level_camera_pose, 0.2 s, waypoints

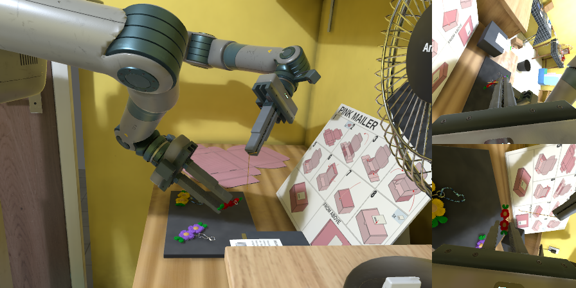R 30 353 703, 81 52 -27, 45 -85 -27, 26. L 93 233 730, -40 69 -61, -58 -70 -41, 2. Base. Camera 416, 1 30 96, 100 -5 0
R508588426581552473545415473026 L523558432460569439442430459002 B500500500

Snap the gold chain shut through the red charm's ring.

R511589426583549474542414472025 L522559428456559433467420451000
